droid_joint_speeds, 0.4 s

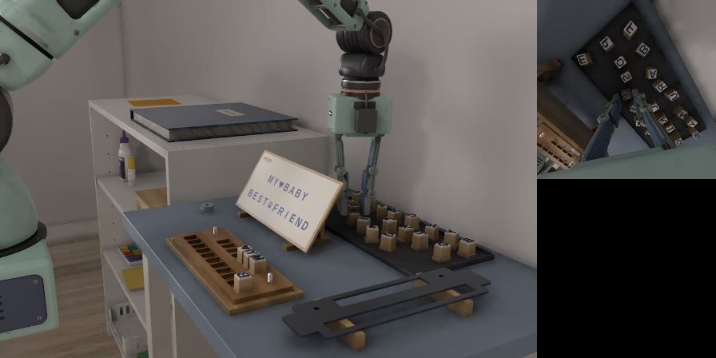R joints 3 42 13 82 -10 58 -57, 599 50 49, -1 0 -100, 93 -37 -1, 25. Torso joints 269. Base. Camera 59 -674 333, 44 86 -26, 89 -46 0

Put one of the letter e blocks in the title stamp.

[0.00, 0.04, -0.01, 0.01, -0.01, -0.05, 0.00, 0.93, 0.000, 0.000, 0.000, 0.000]
